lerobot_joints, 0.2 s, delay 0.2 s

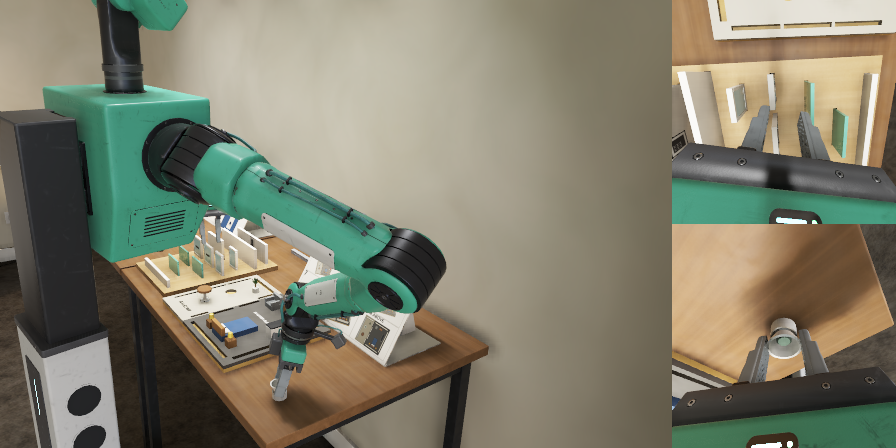R joints 49 72 -109 132 -128 55 106, 213 -285 31, -20 16 -97, -60 -80 -1, 36. L joints 66 72 -94 116 82 -64 113, 428 342 124, -8 -20 -98, -94 34 1, 34. Torso joints 766. Base. Camera -410 -1091 757, 65 68 -33, 73 -68 3
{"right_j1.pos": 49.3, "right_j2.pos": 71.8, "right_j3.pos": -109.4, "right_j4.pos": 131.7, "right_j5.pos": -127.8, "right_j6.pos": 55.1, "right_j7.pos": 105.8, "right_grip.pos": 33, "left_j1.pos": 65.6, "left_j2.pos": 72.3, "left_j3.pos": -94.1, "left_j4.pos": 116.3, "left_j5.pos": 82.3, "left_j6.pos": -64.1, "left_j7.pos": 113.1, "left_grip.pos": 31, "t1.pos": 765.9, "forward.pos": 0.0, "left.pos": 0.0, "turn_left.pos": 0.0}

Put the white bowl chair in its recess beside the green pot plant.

{"right_j1.pos": 49.1, "right_j2.pos": 71.6, "right_j3.pos": -109.5, "right_j4.pos": 131.6, "right_j5.pos": -128.1, "right_j6.pos": 55.1, "right_j7.pos": 106.1, "right_grip.pos": 0, "left_j1.pos": 66.9, "left_j2.pos": 72.5, "left_j3.pos": -91.5, "left_j4.pos": 106.0, "left_j5.pos": 80.7, "left_j6.pos": -67.6, "left_j7.pos": 112.5, "left_grip.pos": 31, "t1.pos": 765.5, "forward.pos": 0.0, "left.pos": 0.1, "turn_left.pos": 0.0}
